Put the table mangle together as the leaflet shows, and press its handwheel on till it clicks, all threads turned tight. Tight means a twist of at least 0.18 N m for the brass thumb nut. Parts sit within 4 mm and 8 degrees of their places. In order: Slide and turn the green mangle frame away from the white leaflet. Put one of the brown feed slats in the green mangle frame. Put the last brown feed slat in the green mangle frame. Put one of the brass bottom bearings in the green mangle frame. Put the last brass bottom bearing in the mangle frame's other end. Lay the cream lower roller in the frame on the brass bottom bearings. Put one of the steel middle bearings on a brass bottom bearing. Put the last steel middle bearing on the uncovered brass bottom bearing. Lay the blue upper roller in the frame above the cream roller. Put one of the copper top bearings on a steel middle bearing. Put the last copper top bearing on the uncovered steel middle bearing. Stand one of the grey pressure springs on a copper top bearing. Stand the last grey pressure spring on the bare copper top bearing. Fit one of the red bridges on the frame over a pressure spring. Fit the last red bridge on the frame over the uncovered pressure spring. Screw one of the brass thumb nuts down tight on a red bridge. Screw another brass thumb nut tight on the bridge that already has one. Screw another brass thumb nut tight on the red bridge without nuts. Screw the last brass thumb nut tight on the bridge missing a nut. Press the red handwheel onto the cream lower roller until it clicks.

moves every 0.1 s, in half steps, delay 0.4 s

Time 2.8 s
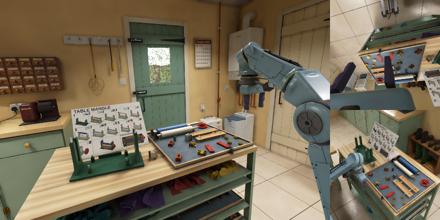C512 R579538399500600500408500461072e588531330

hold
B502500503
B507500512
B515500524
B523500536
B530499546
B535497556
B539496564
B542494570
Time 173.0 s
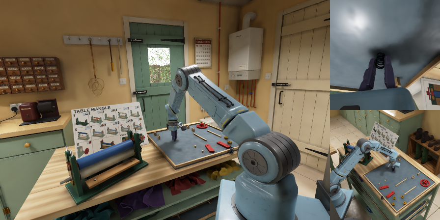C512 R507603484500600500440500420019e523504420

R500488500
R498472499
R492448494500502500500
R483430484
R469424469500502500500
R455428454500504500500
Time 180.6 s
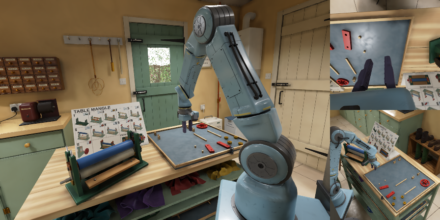C512 R528574433500600500414500449028e538466377

R599532507500510500500
R597530508499508498500
R597532508499506498500
R588532506500506500500
R574530506
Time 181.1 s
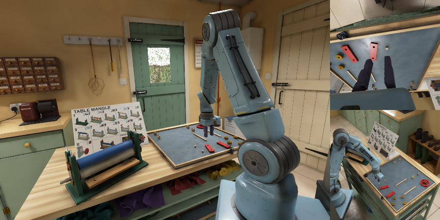C512 R553582435499600500410499456028e547468387

R550524503502502499500
R530518503
R513508501
R504502499
hold
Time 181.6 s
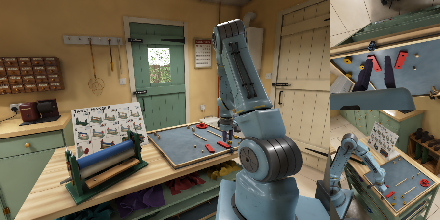C512 R576591437500600500408500461028e558472397

hold
hold
R500498500500494500500
R500496500500484500500
R502494499500468500500
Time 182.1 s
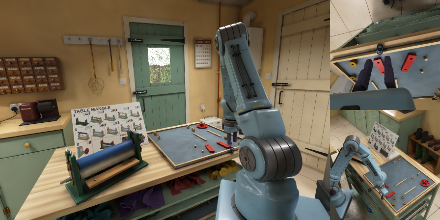C512 R579592437500600500408500461028e559473398

R504496499500454500500
R508498500500442500500
R508500500500434500500
R508502498500432500500
R508504498500432500500
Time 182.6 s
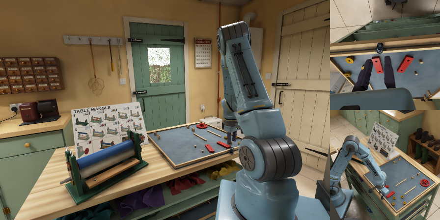C512 R579591437500600500419500441028e562472397

R508504498500434500500e521500501
R508504498500434500500e519502501
R506504498500430500500
R508506498500432500500
R508506498500440500500
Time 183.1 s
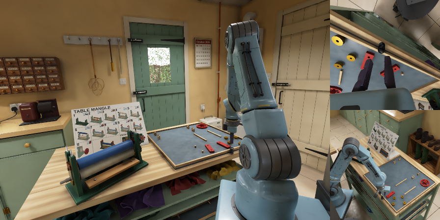C512 R581592437500600500476500403028e569471396

R506504498500448500500
R506502498500464500500
R504502499501480502500
R502502499501490502500
hold
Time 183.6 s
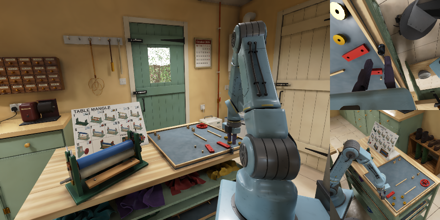C512 R583593436501600500530500404028e575472396

hold
hold
hold
R500498500500508500500
R500496500500518500500
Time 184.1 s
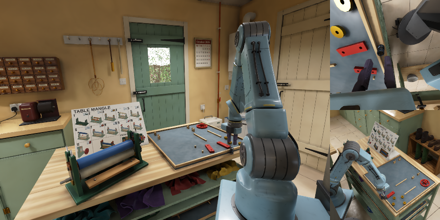C512 R584594436500600501539501408028e577472396

R498494501500532500500
R496494501500546500500
R495496503499558498500
R493498504499564498500
R492498502500566500500
R494500502500568500500
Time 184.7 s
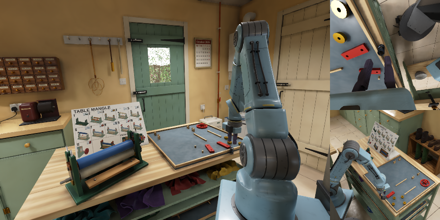C512 R583592436500600501511501401028e575471395

R492502502500568500500
R492502502500568500500
R492500502500568500500
R492502502500566500500
R492502502500560500500
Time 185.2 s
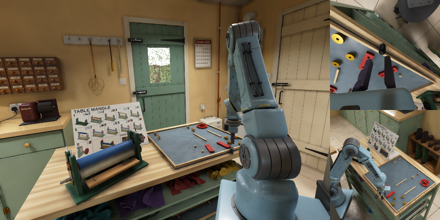C512 R581592437500600500449500414028e567472397

R492502502500552500500
R494502502500538500500
R496502501500522500500
R498500501
R498500501500502500500
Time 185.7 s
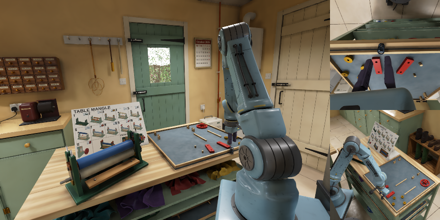C512 R579593437500600500412500452028e561473398

hold
hold
hold
R500498500500492500500
R500496500500482500500
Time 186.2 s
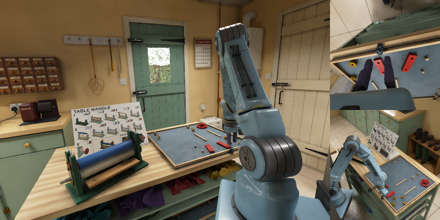C512 R579593438500600500408500462028e559473399

R502494499500468500500
R504494499500454500500
R508496498500442500500
R508500498500436500500
R508502498500432500500e518500499
R506502498500430500500e518500499
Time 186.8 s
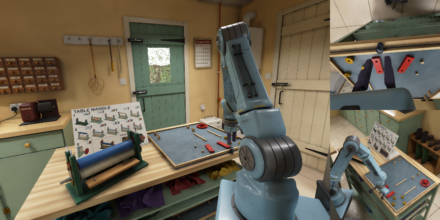C512 R579592437500600500423500437028e562472397

R506504498500430500500
R508504498500432500500
R508504498500432500500
R506504498500434500500
R508504498500440500500
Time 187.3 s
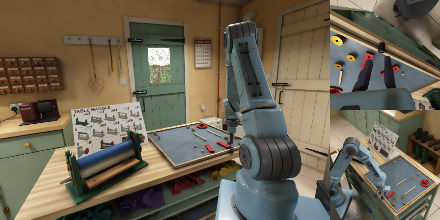C512 R581592437500600500477500403028e568472397

R506504498500450500500
R504502499500464500500
R504502499500478500500
R503502497500490500500
hold
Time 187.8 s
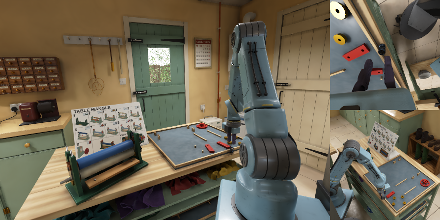C512 R583593437501600500529500404028e575472396

R500500500
hold
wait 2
R498498501500508500500
R498496501500516500500
R498494501500532500500
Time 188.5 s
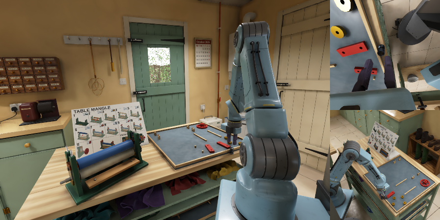C512 R584594436501600500539500408028e576472396

R498494501500546500500
R494494502500558500500
R494496502500566500500
R494500502500566500500
R492502502500568500500
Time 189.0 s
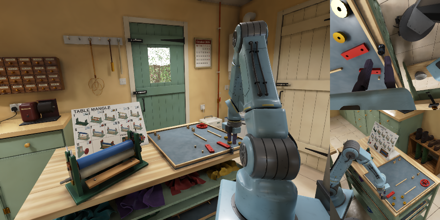C512 R583593436500600500517500401028e574472396

R492502502500568500500
R492500502500568500500
R494502502500570500500
R493502504500568500500
R492502502500560500500
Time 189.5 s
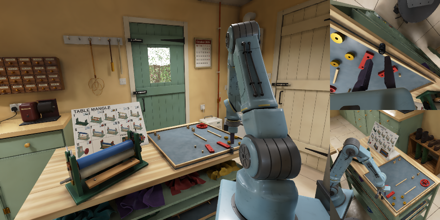C512 R581592437500600500455500411028e567472397

R492502502499550498500
R494502502499536498500
R494502502500522500500
R498500501500510500500
hold
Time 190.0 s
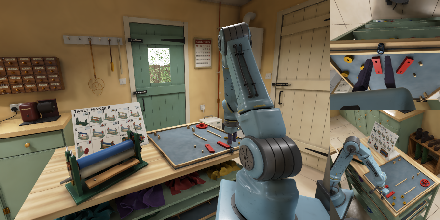C512 R579593438500600500411500455028e561473399

hold
hold
hold
R502512501
R503524503
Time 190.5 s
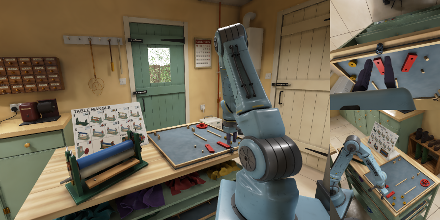C512 R578593438501600500408500461028e559473399

R503540503
R502552501
R502546501
R502530499
R502514499
R504514501500500500472
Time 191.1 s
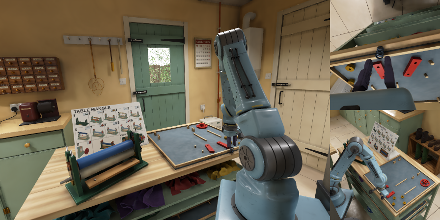C512 R579601438501600500408500461028e561478406

hold
hold
hold
hold
hold
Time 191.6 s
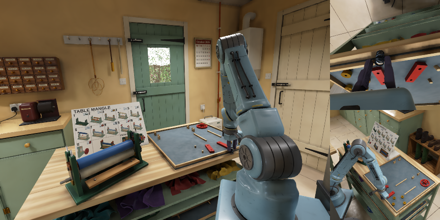C512 R579604439500600501408500461028e564479407

hold
hold
hold
hold
R504500501e488502501
R504484501
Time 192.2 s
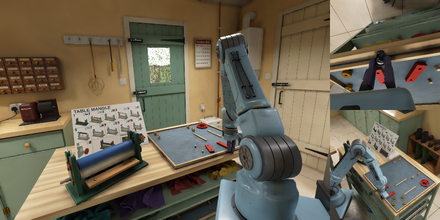C512 R579604439500600501408500461018e564479407

R498466499
R491454496
R470460489
R444466482
R414472471500496500500
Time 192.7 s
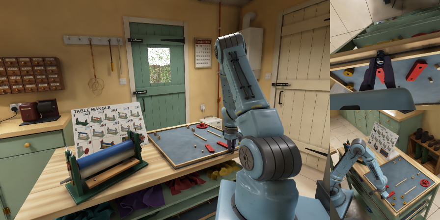C512 R579599438500600501408501461018e561477405

R396474465500494500500
R385474462498494501500
R384474460498494501500
R384476460500492500500
R382476460500492500500
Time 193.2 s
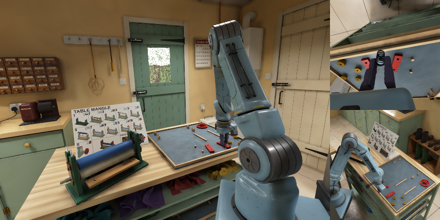C512 R562591432500600501409501459018e549470392

R382474460498492501500
R385474462501492502500
R387476461501492502500
R382474460498490501500
R385476462498490501500
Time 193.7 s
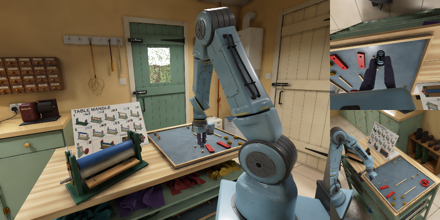C512 R530584421501600500412501453018e536466375

R385476462500490500500
R387476461500492500500
R384474460501492502500
R382474460501490502500
R382476460500490500500
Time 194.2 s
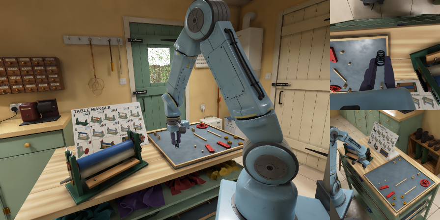C512 R495576409501600500417501445018e527465364

R382476460498490501500
R385476462499492502500
R385474462501492502500
R384476460500490500500e443534478
R382476458500492500500
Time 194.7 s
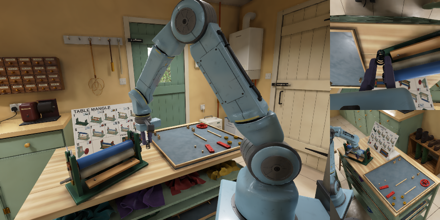C512 R466570399501600500421500438018e515469357

R382476460501492502500
R385476462501492502500
R387478461498494501500
R393486464498494501500
R408498470
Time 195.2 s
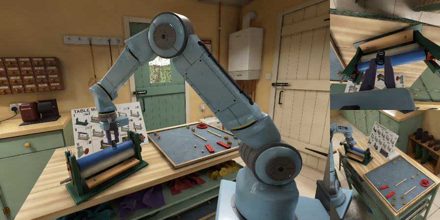C512 R431562387500600500427500432018e500479352

R430510477501498502500
R450522484501498502500
R469526492
R480528493
R488528493
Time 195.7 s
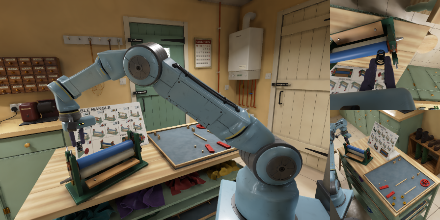C512 R408560379500600500429500429018e483496352

R496518493
R498514492
hold
hold
hold
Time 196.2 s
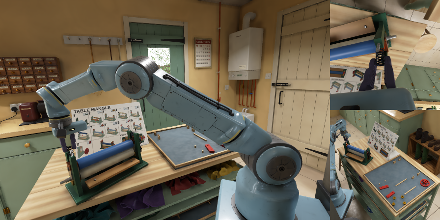C512 R403563379500600501430500429018e480501352

R499506496
R499498498500500500500
R500494500503500503500
R501492502508500508500
R501494504511500512500
R498494501514500515500
R498494501519500518500
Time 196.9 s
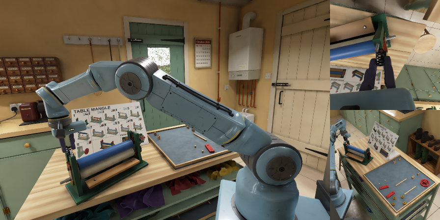C512 R403563378499600502430500429018e480501352

R500494500522500521500
R498496501520500520500
R498496501519500518500
R498498501514500515500
R500500500511500512500
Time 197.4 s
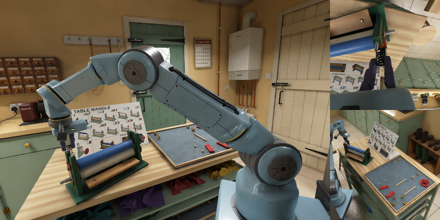C512 R402561378484597516430500429018e486493345

R500502500508500508500
R499504498505500505500
R500510500503500503500
R500516500
R500512500
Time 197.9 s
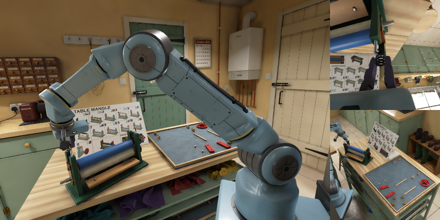C512 R402561379472592528430500429018e489488339

R500506500
hold
hold
hold
R500502500
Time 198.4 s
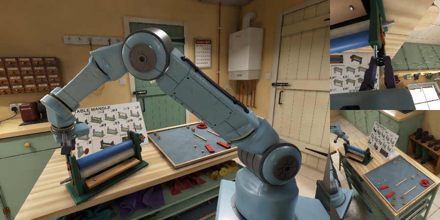C512 R402564378470591529430500429018e489489338

R500504500
R502508499
R502510499
R501510498
R499508498
R500506500
R500506500
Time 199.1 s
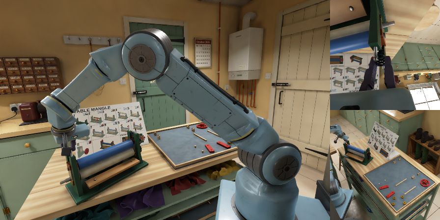C512 R402565378470591529430500429018e489489338

R500506500
R500506500
R500508500
R500508500
R500510500
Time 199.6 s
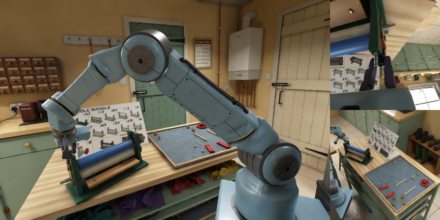C512 R402567378470591529430500429018e488490338

R501510502
R501510502
R500508500
hold
hold
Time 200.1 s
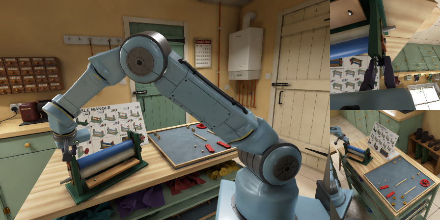C512 R402570378470591529430500429018e487491338

R500504500498500501510
hold
hold
hold
hold
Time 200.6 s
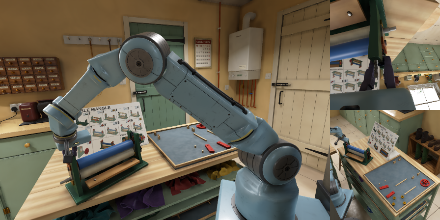C512 R402570378470591529430500429018e487491338

R500500500
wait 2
R499486498
R498470499
R498452499
R500442500
R514456505
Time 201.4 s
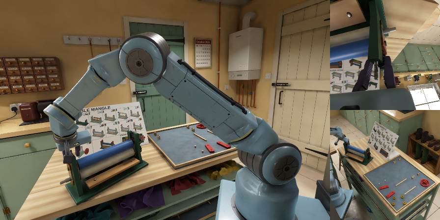C512 R402571378470591529430500429028e488490338

R531480515
R555498529498504499500
R581510541496506499500
R599518549494510500500
R611524552491512498500
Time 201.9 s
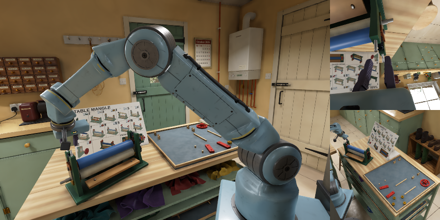C512 R404559379470591529430499429028e493485339

R611526552489514497500
R613526553489516497507
R613526553489516497500
R613526553488516495500
R611526552488518495500
